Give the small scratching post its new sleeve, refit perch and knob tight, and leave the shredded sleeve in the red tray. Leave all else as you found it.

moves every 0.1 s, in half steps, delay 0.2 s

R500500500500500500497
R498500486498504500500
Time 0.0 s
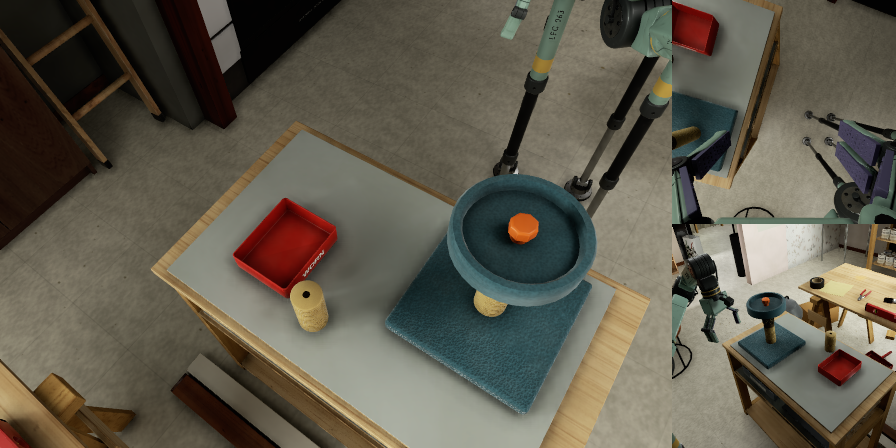C557 R562633433483598510533496594120e633621380

R497502463492512499492
R495506437488522498500e512506498
R494508416484528498492e528498502
R494506404480532497500e532496503
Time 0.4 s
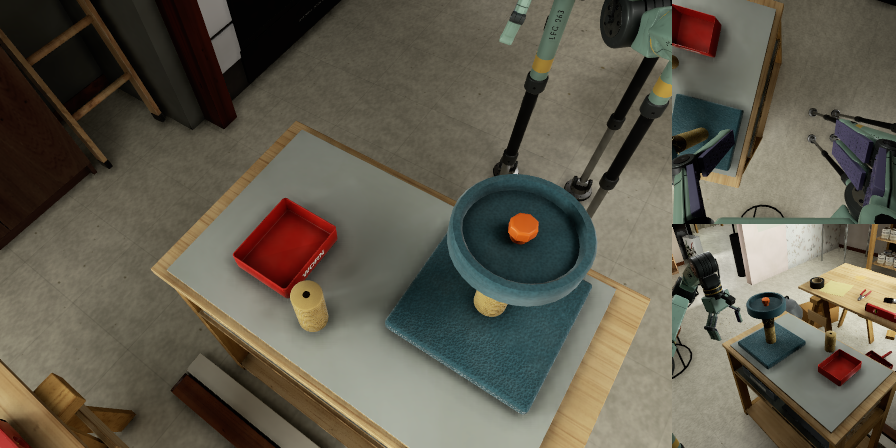C557 R562634428484598507539499592112e633622379

R493506398478534497492e531492507
R493506398478534497500e535484511
R493506398480534497491e529490508
R493506400480532499500e518502501
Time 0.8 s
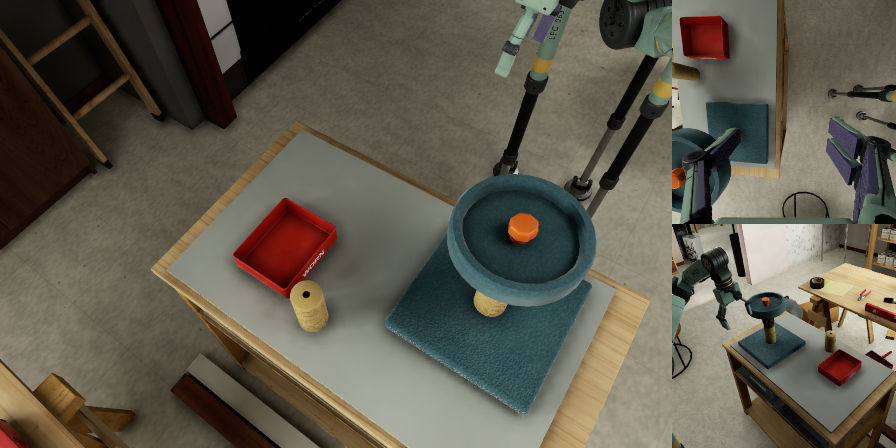C557 R560635407487599498560510580101e639622379

R493508400478532499491e521496505
R493506400478534497500e518498503
R493506400478534497492
R491508400478534499500
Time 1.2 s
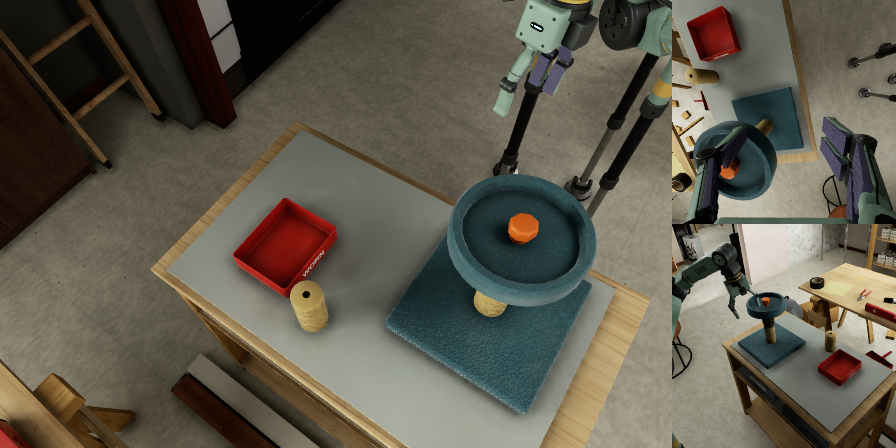C557 R558637385487598487578519560089e644621380

R491506400478534499492
R493504400480532499500
R492506406480530499496
R494506420482526497500
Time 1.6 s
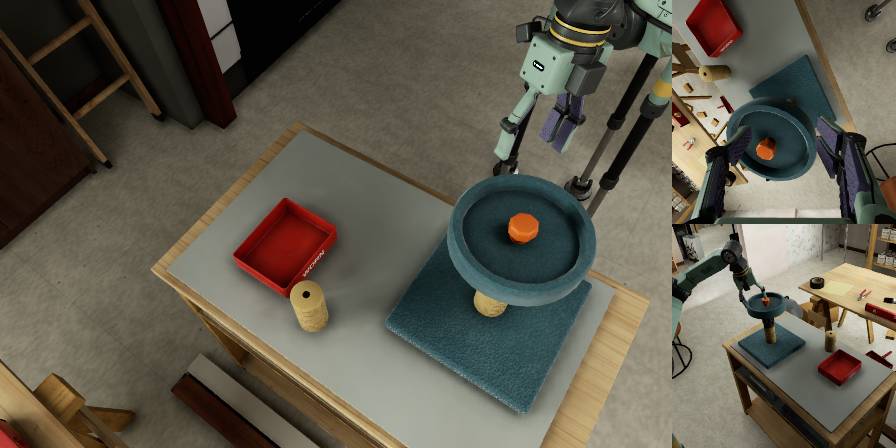C557 R557638364484596476590524535078e645624379

R495504441486520498500
R495500465490512501500
R498500486
hold
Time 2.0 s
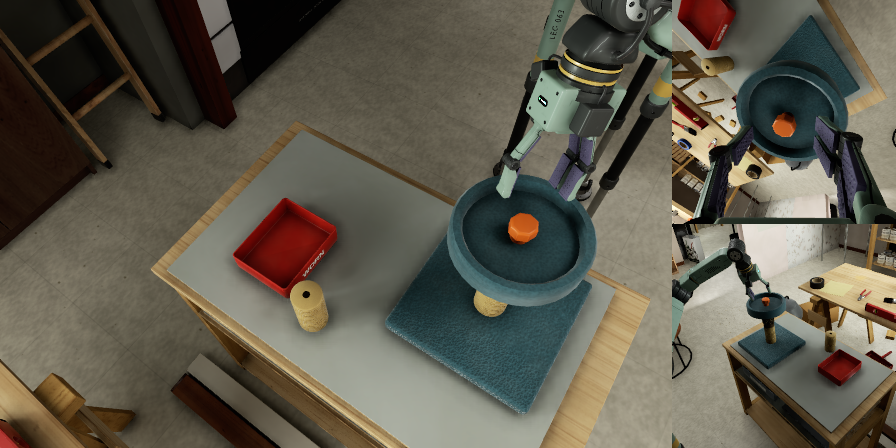C557 R555639348480593470595526516076e645627378

R500500500500500500500
hold
hold
hold
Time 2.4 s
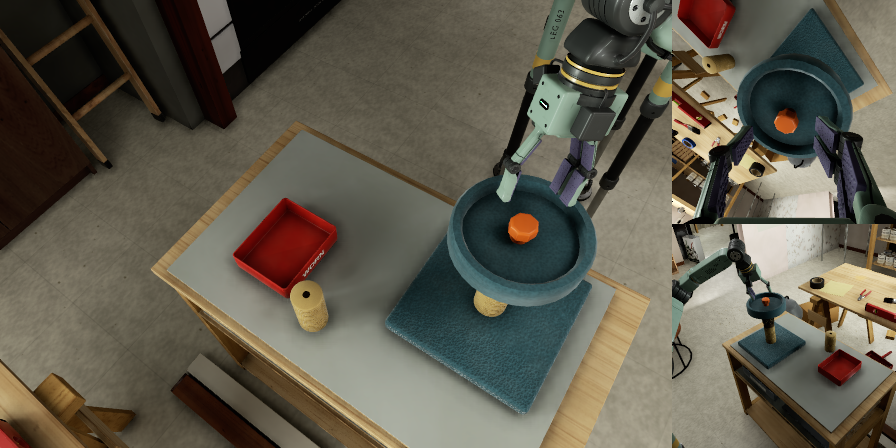C557 R555639347480593469595526515076e645627378

R498502498503506496497
R497506495507514493494
R497510491512522488500
R498512490514526486493
R496512489515528484500
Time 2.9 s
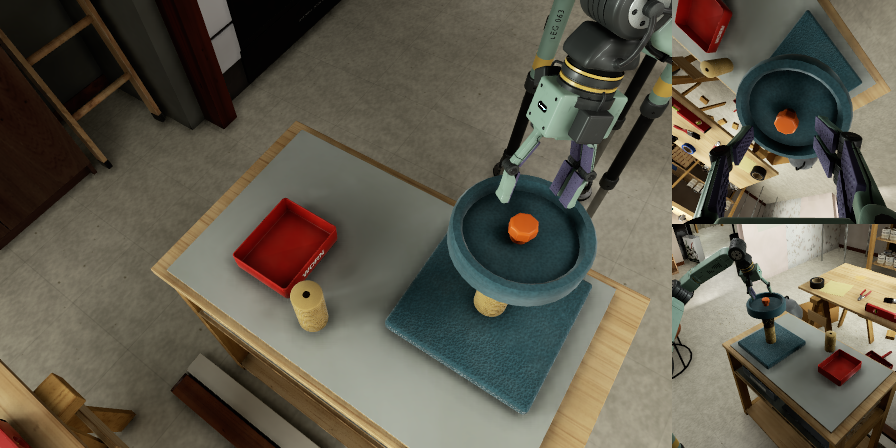C557 R555640347481594472597523511073e644627377

R496514489515528482495
R496512487515528482500e459488504
R496512487515528484496e461482506
R498512490514526486500e459490504
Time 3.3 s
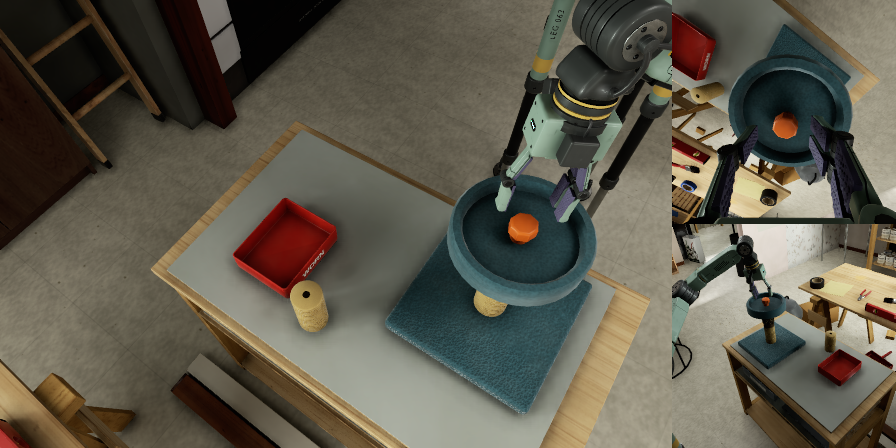C557 R554642345488598486599511493063e636628376

R497516491512520488494e465498503
R497528493507514491500e482500501
R499536496503510494494e500500500
R500540498e511508496
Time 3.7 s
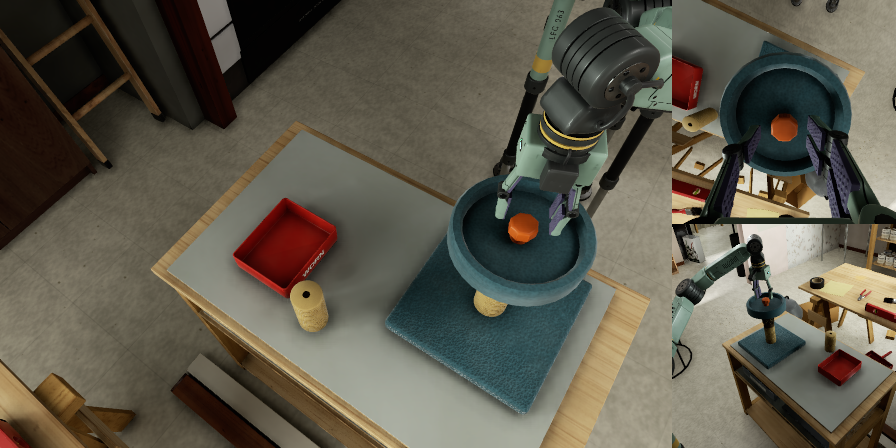C557 R553645342497600498597502475056e628626378

R500536498e513512494
R500522500
hold
R500498500502500500500
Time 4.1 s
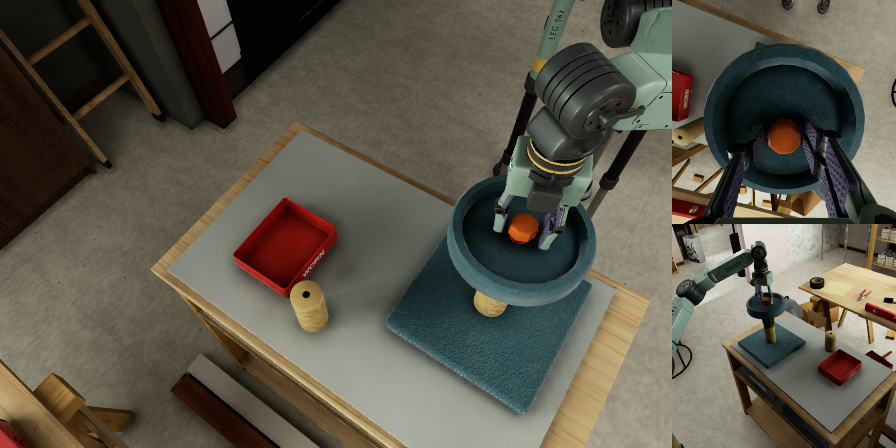C557 R553653342500600499596500471050e629627377

R500500500502500500460
R500500500500500500460
R500500500500500500460
R500500500500500500460
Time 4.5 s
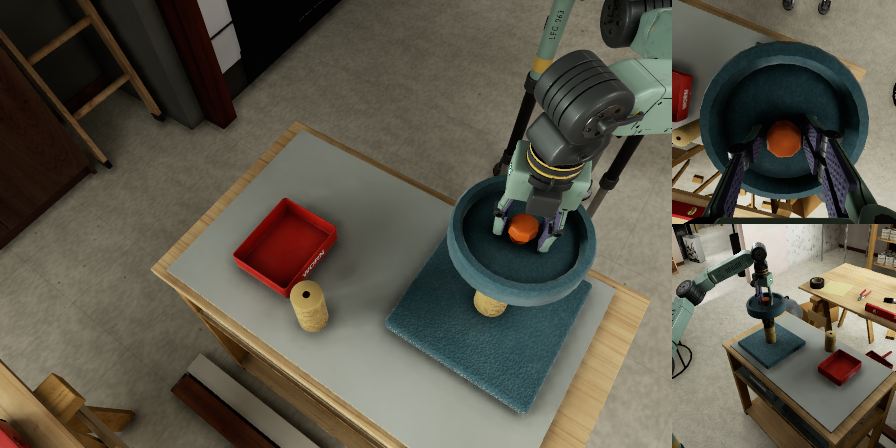C557 R553654342500600500596500471050e629628377

R500500500500500500461
hold
hold
hold
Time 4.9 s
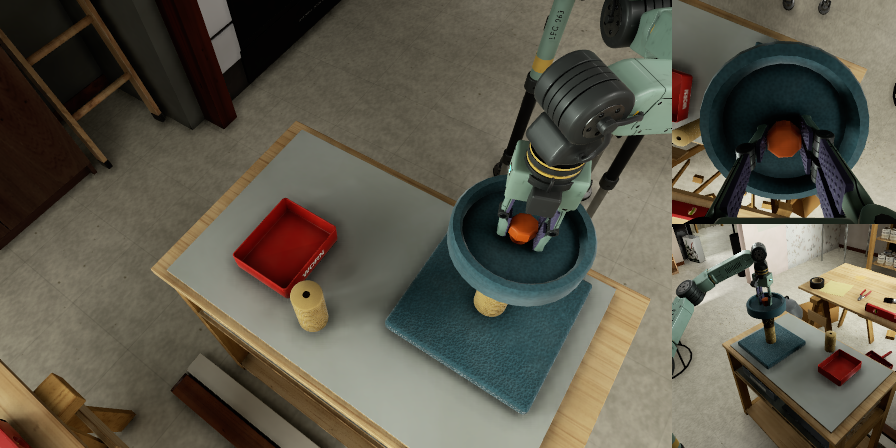C557 R553654342500600500596500471037e629628377

hold
hold
R500500500500456500500
R500500500500412500500
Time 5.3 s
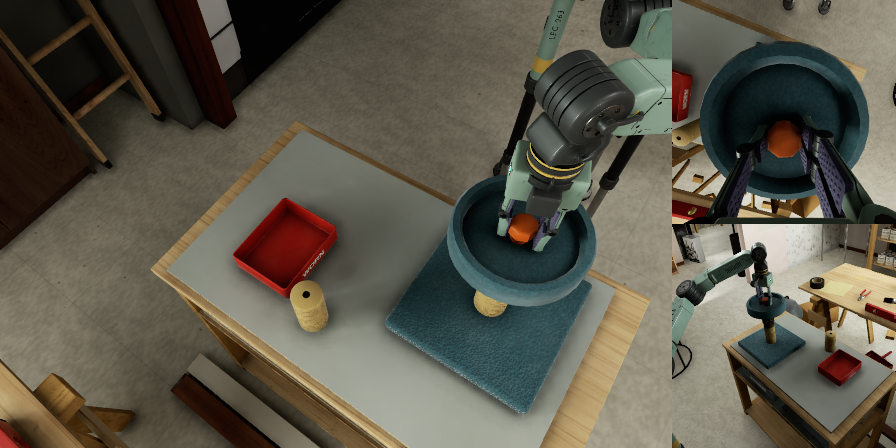C557 R553654342500600500596500471037e629628377

R500500500500394500500
R500500500500394500500
R500500500500394498500
R500500500500394498500
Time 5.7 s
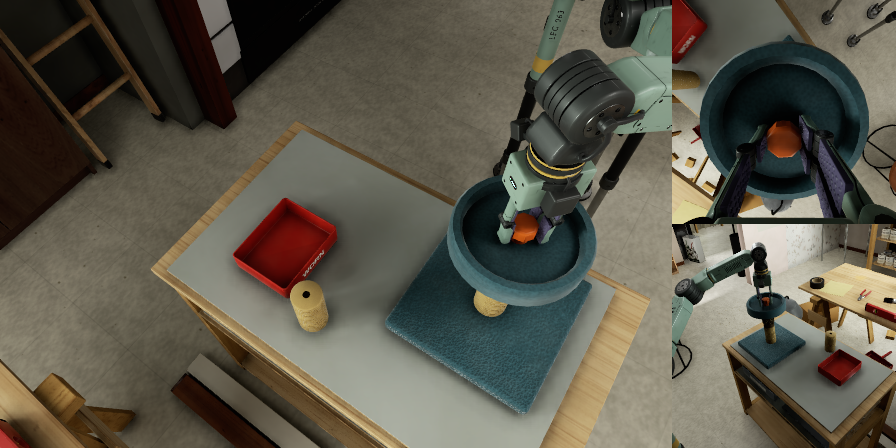C557 R553654342500600500595500531037e630626377

R502498500500394500500
R502498500500394500500
R502498500500396500500
R500498500500392500500
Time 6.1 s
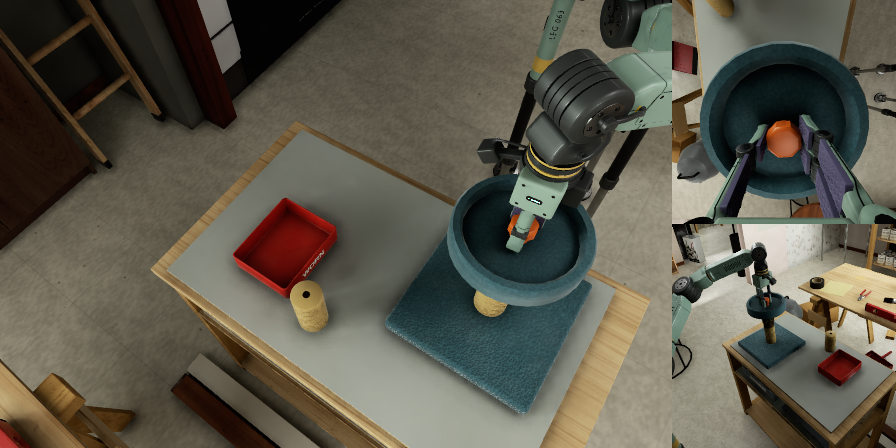C557 R553654342500600500545500589037e630623379

R500498500502394500500
R500498500502394500500
R500498500502394500500e499490506
R502498500502392500500e498498500
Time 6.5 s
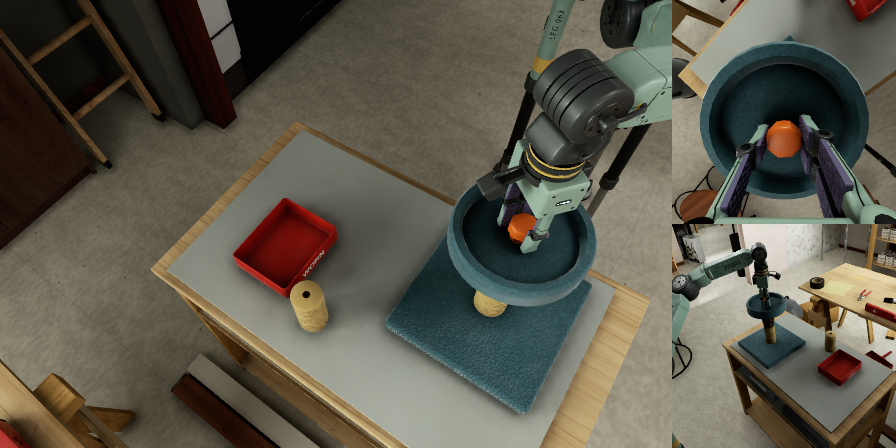C557 R553654341500600500458500591037e631618381

R500498502500394500500
R500496502500392500500e498500500
R500496502502392500500
R500496500500392500500e501496504
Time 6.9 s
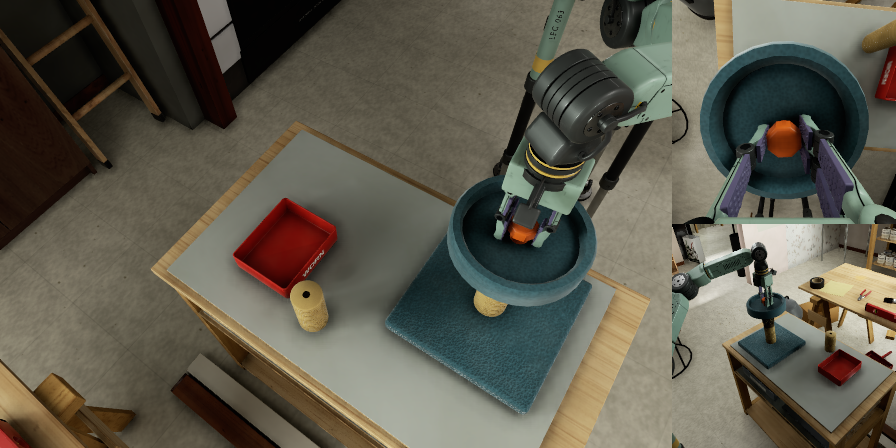C557 R553654341500600500410500544037e631617382

R500496500500396500500e500504498
R500496500500392500500
R500496502500392500500e503496505
R500496500500392500500e500506498
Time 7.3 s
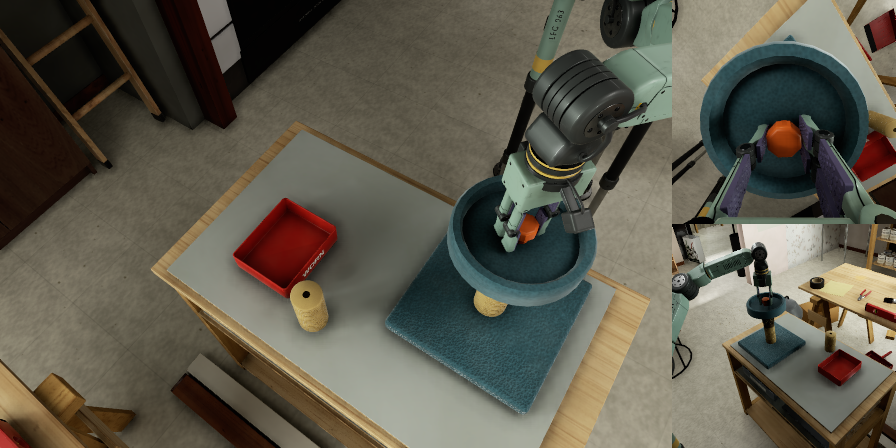C557 R553654341500600500406500467037e630617381

R500496500500394500500
R500496500500392500500
R500494500500392500500
R500494500500400500500
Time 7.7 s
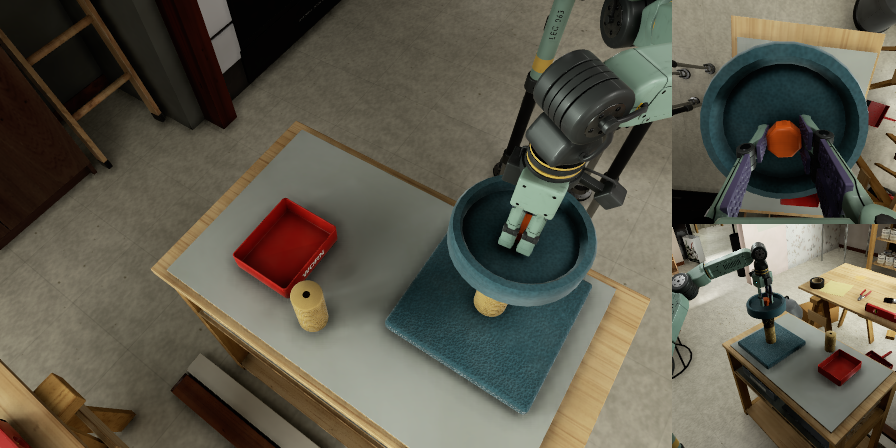C557 R553654342500600500458500409037e630617382

R500494500500438500500
hold
hold
hold
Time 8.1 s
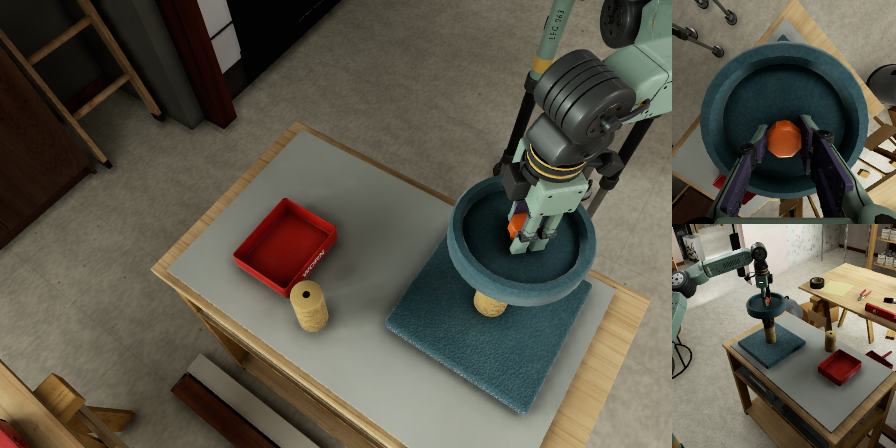C557 R553654342500600500514500401037e631614384

R500500500500500500500
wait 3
R500500500500500500510
hold
hold
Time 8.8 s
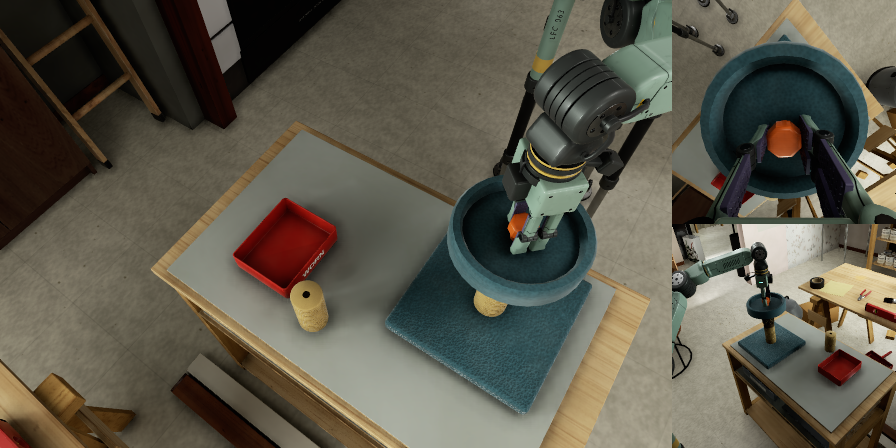C557 R553654342500600500515500401037e631613384

hold
R500498500500518500500
R500498500500558500500
R500498500500592500500
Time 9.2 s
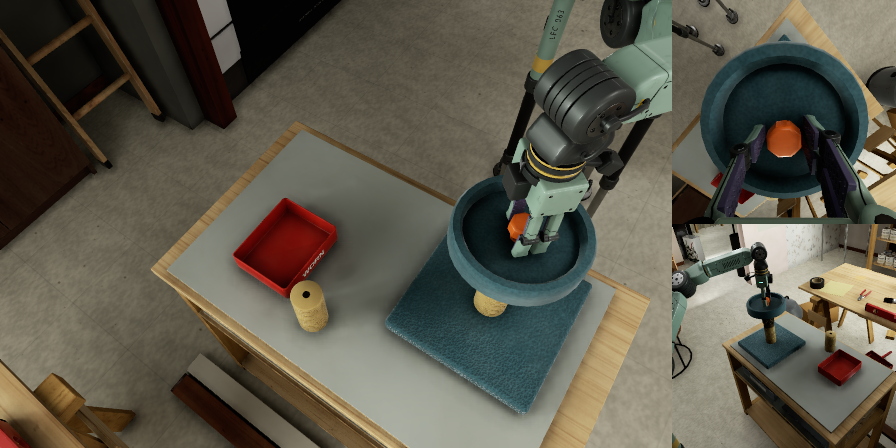C557 R553654342500600500514500401047e631613384

R500498500500604500500
R500500500500608500500
R500500500500610500500
R500500500500610500500
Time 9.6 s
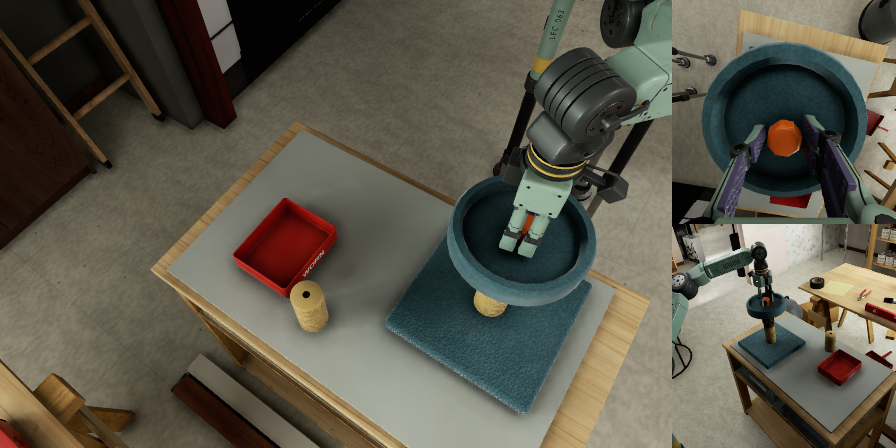C557 R553653342500600500450500414047e630616382

R500500500500606500500
R500500500500608500500
R500502500500606500500
R500502500500608502500
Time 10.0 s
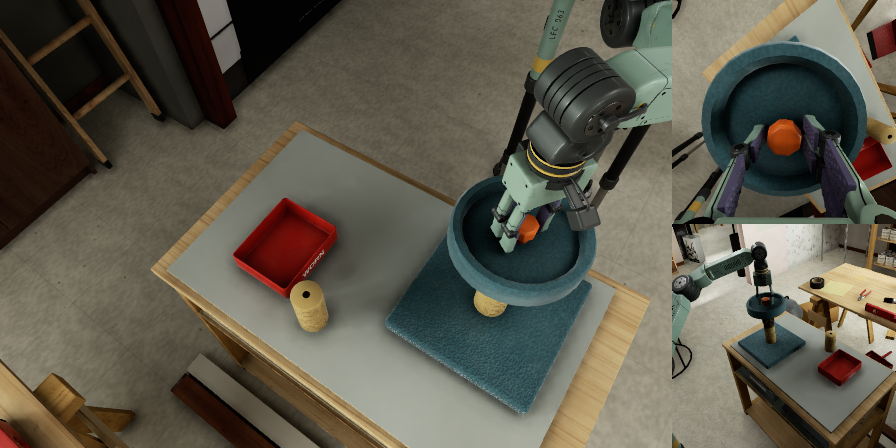C557 R553653342500600500403500477047e630620380

R500500500500608500500
R500500500498608500500
R498500500500606500500
R500502500500608500500
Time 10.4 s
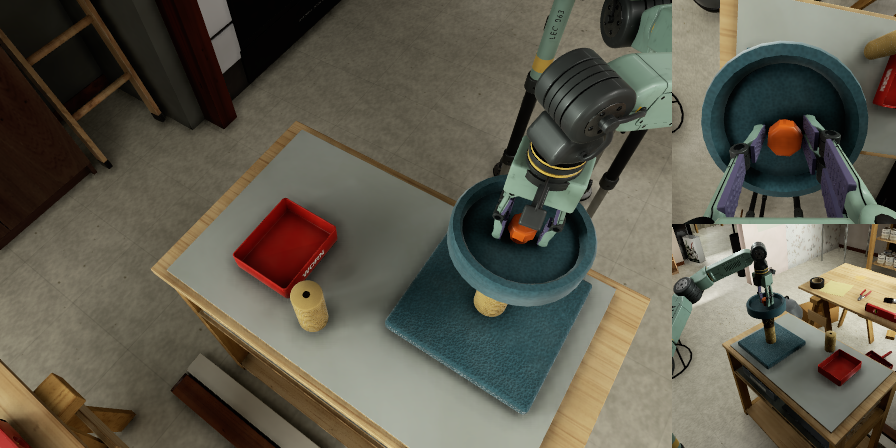C557 R553653341500600500416500554047e630624378

R500500500500608500500
R500500500500610500500
R500500500500606500500
R500502500500608500500
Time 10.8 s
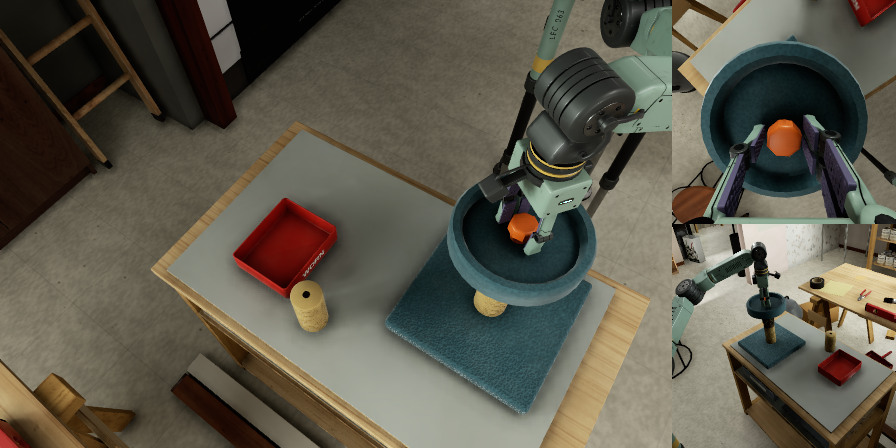C557 R553654341500600500481500598047e629626377

R500500500500608500500e502496502
R500500500500608500500
R500500500500608500500
R500502500500608500500
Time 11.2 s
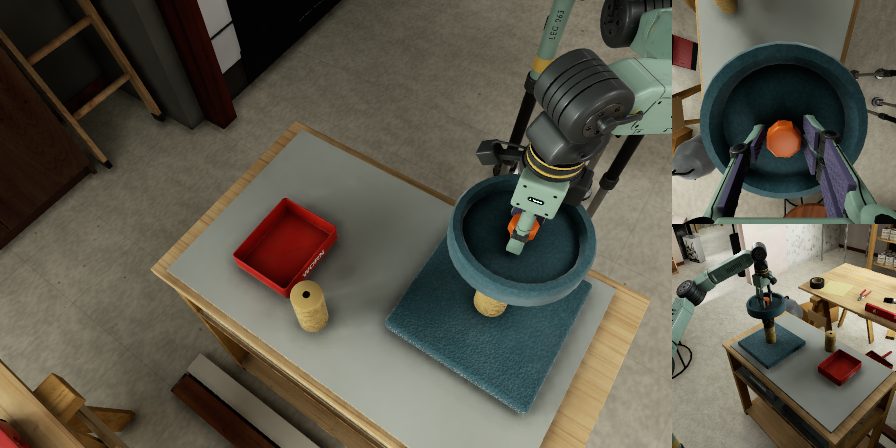C557 R553654342500600500557500582047e629628377

R500500500500608500500e503490505
R500500500500608500500
R500500500500610500500
R500502500500608500500
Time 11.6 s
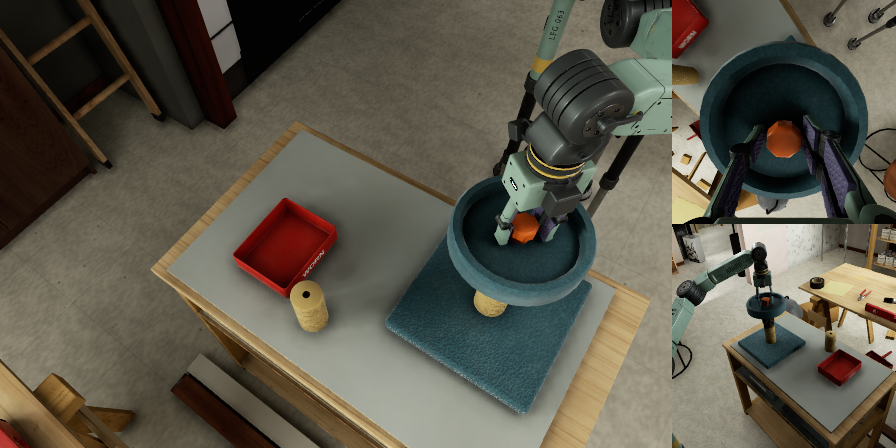C557 R553654341500600500599500515047e629628377

R500500500500608500500
R500500502500590500500
R500500500500548500500
R500500500500516500500
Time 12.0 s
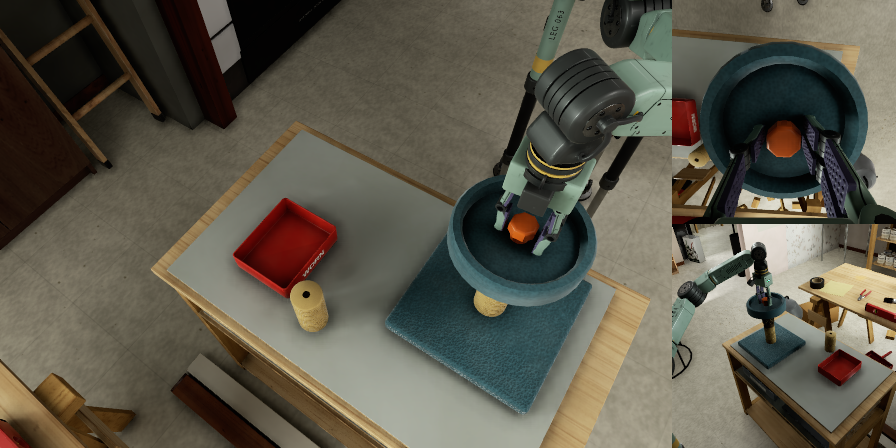C557 R553654342500600500580500441047e628629376

R500500500
R500500500500500500460
R500500500500500500460
R500500500500500500460
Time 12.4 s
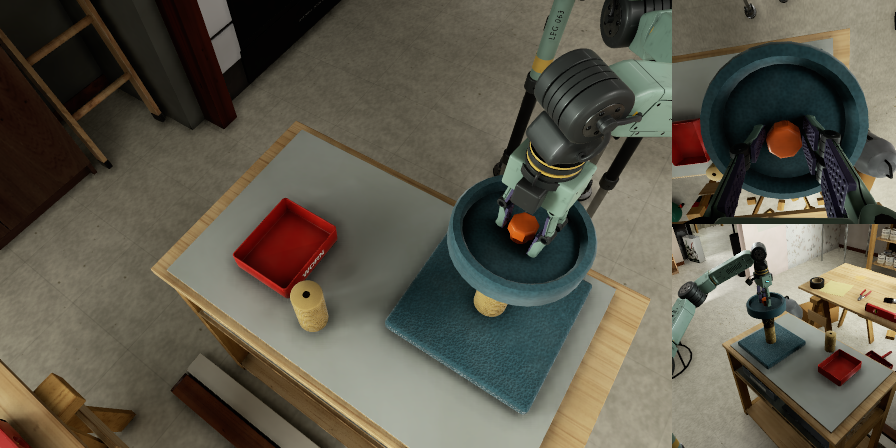C557 R553654342500600500571500430047e628630376

R500500500500498500460
hold
R500500500500500500500
hold
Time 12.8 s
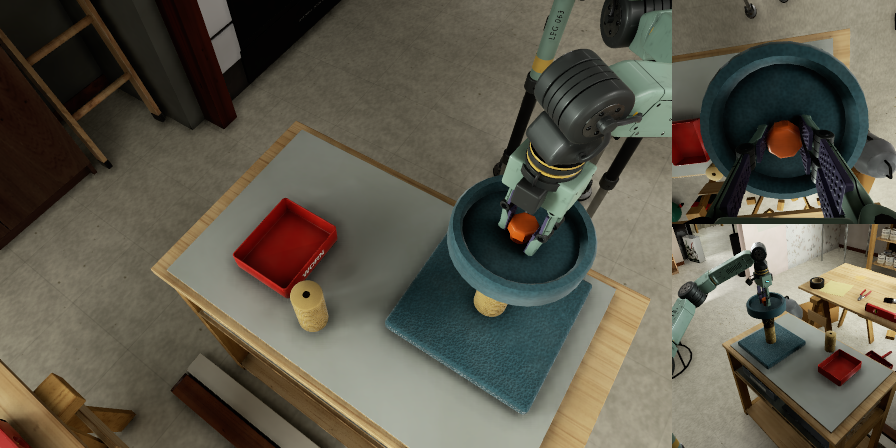C557 R553654342500600500572500430037e628630376

hold
R500500500500484500500
R500500500500442500500
R500500500500408500500
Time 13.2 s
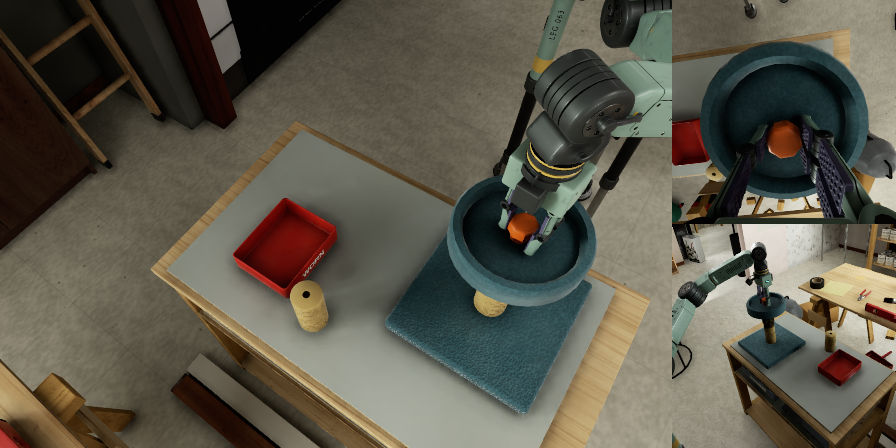C557 R553654342500600500575500433037e628630376

R500498500500396500500
R500498500500392500500
R500498500500392500500
R500498500500394500500
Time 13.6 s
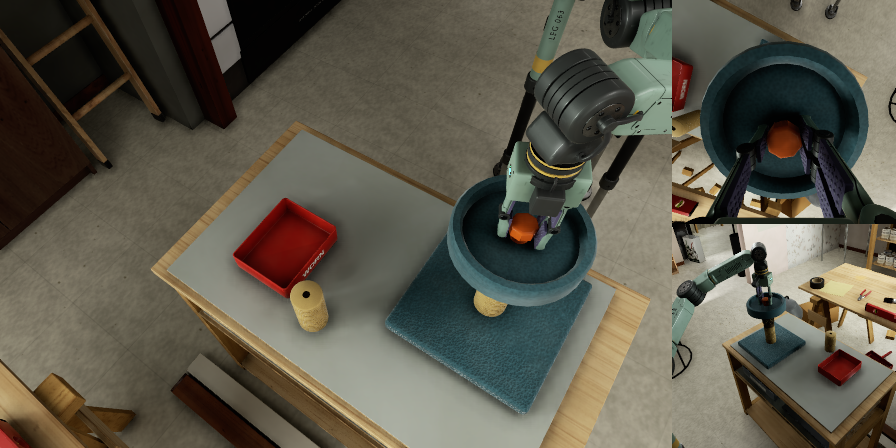C557 R553654342500600500600500491037e629628376

R500498500500394500500
R500498500500394500500
R502498500500392500500
R502498500500394500500
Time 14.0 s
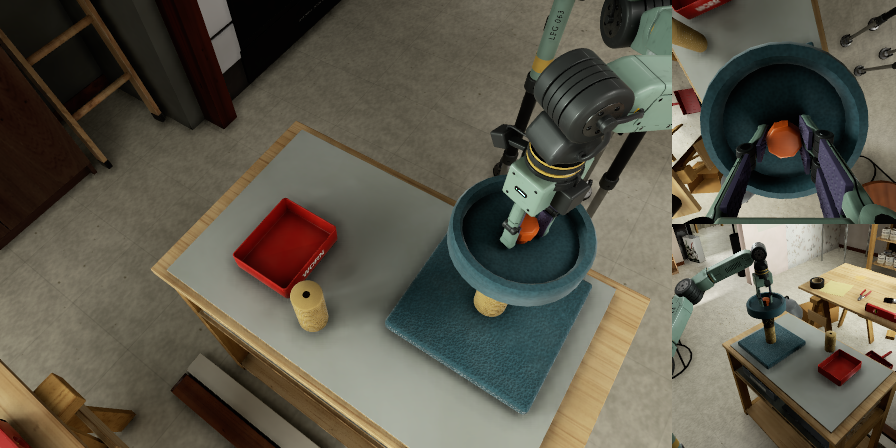C557 R553654342500600500576500565037e630625378

R502498500500394500500
R500496500500392500500
R502496500500392500500
R502496500500392500500
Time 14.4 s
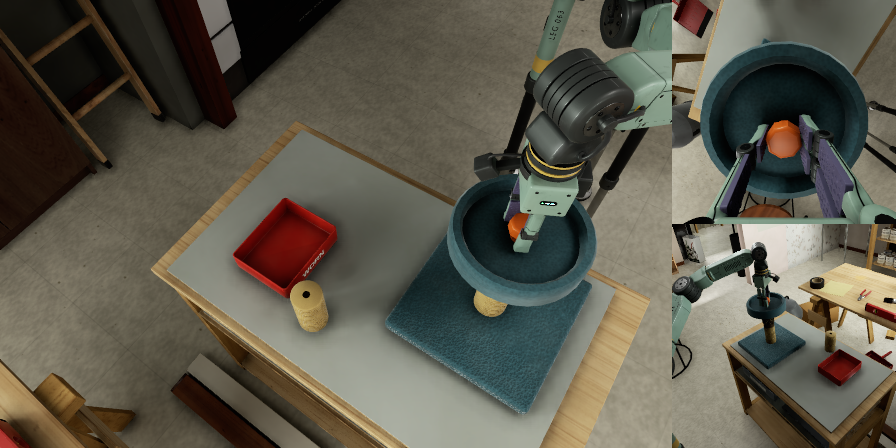C557 R553654341500600500507500600037e630622379

R502496500500392500500
R500496500500394500500
R500496502500392500500e499492504
R500496502500392500500
